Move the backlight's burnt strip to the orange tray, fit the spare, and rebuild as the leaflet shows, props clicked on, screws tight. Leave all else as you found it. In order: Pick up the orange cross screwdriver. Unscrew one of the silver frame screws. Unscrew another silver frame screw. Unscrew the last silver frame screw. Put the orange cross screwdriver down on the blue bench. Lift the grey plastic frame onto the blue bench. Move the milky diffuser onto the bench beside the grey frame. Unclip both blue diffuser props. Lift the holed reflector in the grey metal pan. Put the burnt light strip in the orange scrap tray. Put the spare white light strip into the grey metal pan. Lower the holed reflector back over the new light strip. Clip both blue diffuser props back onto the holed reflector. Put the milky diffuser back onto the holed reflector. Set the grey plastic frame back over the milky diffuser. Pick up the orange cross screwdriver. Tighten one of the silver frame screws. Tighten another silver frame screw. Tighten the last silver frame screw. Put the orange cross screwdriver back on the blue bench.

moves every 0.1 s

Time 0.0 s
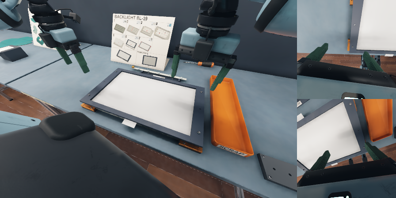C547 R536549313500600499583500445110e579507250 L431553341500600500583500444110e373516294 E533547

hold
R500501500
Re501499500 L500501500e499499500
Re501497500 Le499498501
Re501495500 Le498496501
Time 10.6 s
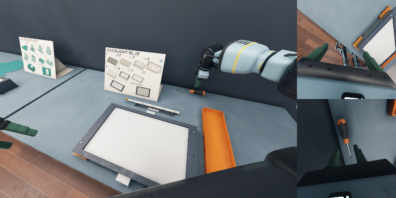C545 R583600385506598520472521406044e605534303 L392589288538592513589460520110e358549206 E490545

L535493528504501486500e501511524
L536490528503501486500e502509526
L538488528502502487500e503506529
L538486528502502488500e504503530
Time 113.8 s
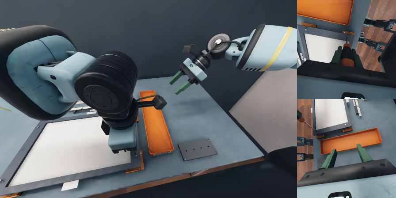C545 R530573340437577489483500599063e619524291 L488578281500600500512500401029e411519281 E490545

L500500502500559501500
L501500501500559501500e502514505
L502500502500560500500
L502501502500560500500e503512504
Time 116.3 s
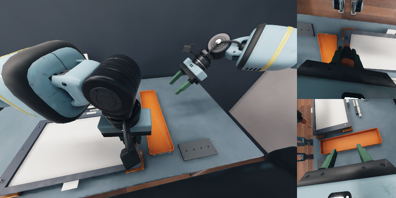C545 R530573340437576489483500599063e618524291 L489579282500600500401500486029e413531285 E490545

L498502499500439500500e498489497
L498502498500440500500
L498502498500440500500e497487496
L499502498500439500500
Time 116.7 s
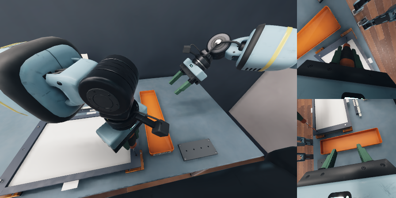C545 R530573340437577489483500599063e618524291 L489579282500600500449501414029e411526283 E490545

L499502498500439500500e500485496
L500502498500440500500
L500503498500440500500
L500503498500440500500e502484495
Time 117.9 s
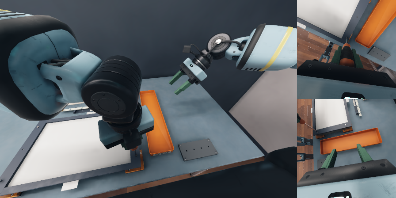C545 R530573340437577489483500599063e618524291 L490579280500600500592500540029e415506277 E490545

L499493499499522500500
L498496500499547500500e494513505
L497499501500557500500e496516506
L497500501500559501500
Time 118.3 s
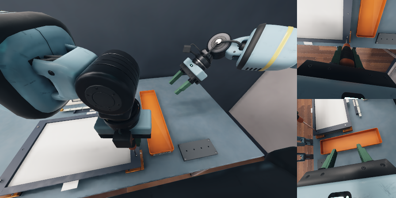C545 R530573340437577489483500599063e619523291 L489577280500600500599500488029e413510278 E490545

L498501501500560501500e497518507
L499500501500560500500
L499500502500559500500e498515505
L499500502500559500500
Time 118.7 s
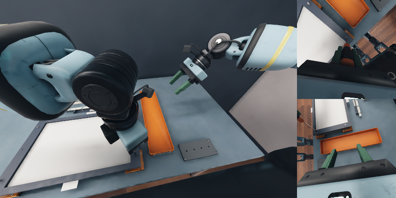C545 R530573340437577489483500599063e619523291 L489577280500600500552500415029e411518281 E490545

L499501502500559501500e499514505
L500501502500559501500
L501500503500560500500e500513504
L501500502500560500500
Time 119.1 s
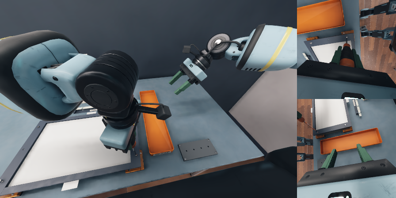C545 R530573340437577489483500599063e618524291 L489577282500600500466500406029e411525283 E490545

L501500502500559501500
L502500501500559501500e502511504
L502501501500560500500
L502501501500560500500
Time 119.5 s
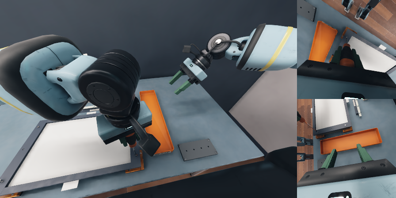C545 R530573340437576489483500599063e618524291 L489578282500600500405500468029e412530285 E490545

L502501500500559500500e504511503
L502500499500559501500
L502500499500559500500
L502501499500560500500e503509502
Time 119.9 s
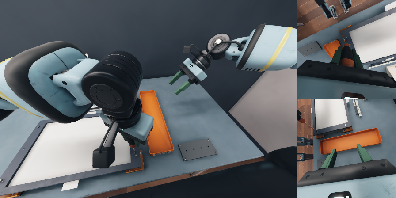C545 R530573340437577489483500599063e618524291 L490578282500600500416500554029e414536286 E490545

L502501498500560500500
L501500498500555501500
L500503499500534501500
L500506500500512500500
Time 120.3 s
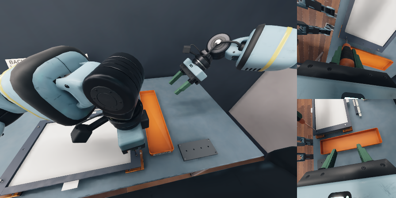C545 R530573340437577489483500599063e618524291 L490579281500600500474500597029e415540287 E490545

L500505500
hold
hold
L499503501499475500500e497482497
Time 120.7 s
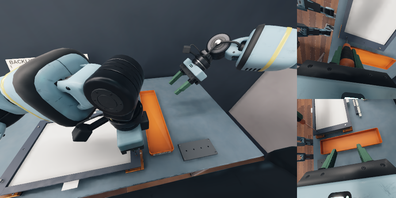C545 R530573340437577489483500599063e618524291 L491579281500600500472500596029e415540287 E490545

L499503502499450500500e494473495
L498502501500440500500
L498502501500440500500
L498502501500440500500
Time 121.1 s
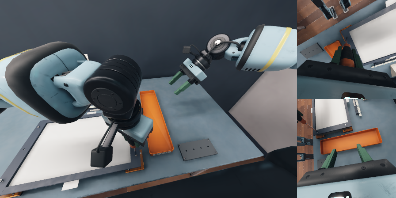C545 R530574340437577489483500599063e618524291 L490580282501600500408500540029e413532285 E490545

L498502501500440500500e498488497
L498502500500440500500
L498502499500440500500
L498502499500443500500e497487496
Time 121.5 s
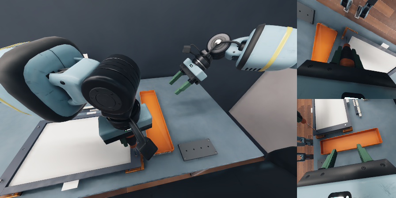C545 R530573340437577489483500599063e618524291 L489579282500600500411500454029e412527284 E490545

L498502499500446500500
L498502498500445500500e497495498
L498502498500442500500
L499502498500441500500
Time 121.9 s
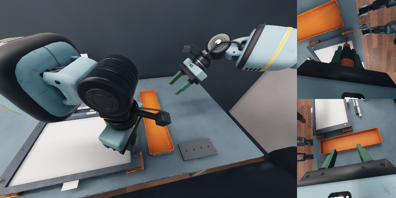C545 R530573340437577489483500599063e618524291 L488579281500600500465501407029e411523282 E490545

L499502498500440500500
L500502497500440500500e500484495
L500502498500440500500
L501502498499440500500
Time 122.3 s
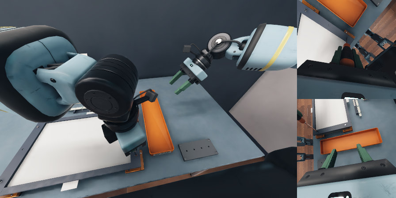C545 R530573340437577489483500599063e619523291 L489579280500600500560500420029e412517280 E490545

L501502498499440500500e504484495
L502502498500440500500
L502502498500440500500
L502502499500440500500e507483494
